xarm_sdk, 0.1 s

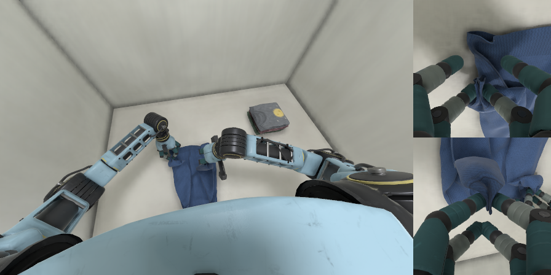R 324 -58 956, 27 24 -93, -7 97 23, 0, tips 18 -1 131, 19 15 131, -19 4 131, -19 -5 132. L 418 109 834, -19 -3 -98, 1 -100 3, 37, tips 19 27 131, 19 -27 131, -19 -11 133, -19 6 132. Base. Camera 119 -13 1479, 49 -10 -87, -19 -98 0
right.set_servo_cartesian([323.9, -58.3, 955.8, 166.0, 16.0, -179.8])
right.set_gripper_position(0)
right.move_thumb(18.5, -1.4, 131.3)
right.move_index(18.6, 14.7, 131.1)
right.move_middle(-18.6, 4.2, 131.5)
right.move_ring(-18.6, -4.7, 131.6)
left.set_servo_cartesian([417.7, 108.7, 833.7, 178.3, 11.2, 0.3])
left.set_gripper_position(285)
left.move_thumb(18.9, 26.8, 131.1)
left.move_index(18.6, -26.9, 130.7)
left.move_middle(-18.6, -10.7, 132.6)
left.move_ring(-18.6, 5.7, 132.5)
base.move(0.0, 0.0, 0.0)

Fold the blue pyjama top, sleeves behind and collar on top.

right.move_thumb(18.4, 29.4, 106.6)
right.move_index(18.6, -31.1, 95.2)
right.move_middle(-18.6, -37.6, 91.6)
right.move_ring(-18.6, 38.0, 91.7)
left.set_servo_cartesian([414.8, 108.1, 823.2, 177.2, 11.9, 0.5])
left.set_gripper_position(286)
left.move_thumb(18.9, 27.0, 131.1)
left.move_index(18.6, -26.2, 130.6)
left.move_middle(-18.6, 36.6, 91.7)
left.move_ring(-18.6, -39.7, 89.6)
base.move(-0.2, 0.1, 0.0)
